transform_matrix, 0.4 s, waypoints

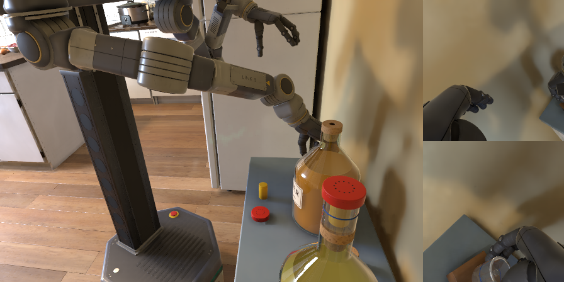R 579 150 785, 0 0 -100, 88 47 0, 30, tips 15 23 124, 24 67 125, 6 69 125, -10 40 61, -21 39 55. L 388 321 1040, 33 -2 -94, -94 3 -33, 96, tips 15 12 123, 21 -106 124, 4 -106 125, -13 -107 122, -28 -104 102. Base. Camera 744 -550 1233, -52 70 -48, 83 55 -9
right matrix: -0.471 0.882 -0.002 0.579 0.882 0.471 0.000 0.150 0.001 -0.002 -1.000 0.785; gripper: 0.030; thumb: 0.015 0.023 0.124; index: 0.024 0.067 0.125; middle: 0.006 0.069 0.125; ring: -0.010 0.040 0.061; little: -0.021 0.039 0.055
left matrix: -0.036 -0.942 0.333 0.388 -0.999 0.032 -0.016 0.321 0.004 -0.333 -0.943 1.040; gripper: 0.096; thumb: 0.015 0.012 0.123; index: 0.021 -0.106 0.124; middle: 0.004 -0.106 0.125; ring: -0.013 -0.107 0.122; little: -0.028 -0.104 0.102
base: 0.000 0.000 0.000

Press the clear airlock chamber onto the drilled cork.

right matrix: -0.473 0.881 0.001 0.579 0.881 0.473 -0.003 0.150 -0.003 -0.001 -1.000 0.825; gripper: 0.015; thumb: 0.017 0.053 0.115; index: 0.022 0.053 0.121; middle: 0.006 0.054 0.120; ring: -0.010 0.041 0.058; little: -0.021 0.040 0.052
left matrix: -0.036 -0.942 0.333 0.388 -0.999 0.032 -0.015 0.321 0.004 -0.333 -0.943 1.040
